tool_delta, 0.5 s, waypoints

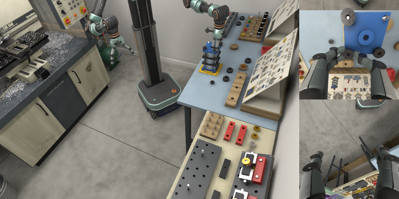R -292 769 1076, 7 99 -10, 91 -2 42, 126, tips 0 -75 146, 12 74 147, -12 74 147. L 314 817 1119, 0 100 0, 54 0 84, 19, tips 0 19 145, 12 -17 146, -12 -18 147. Base. Camera 1866, -11 74 66, 99 15 0

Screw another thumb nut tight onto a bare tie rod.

R500500500501501500500 L498501500500500623486t500490497i500507498m500510497 B500501500
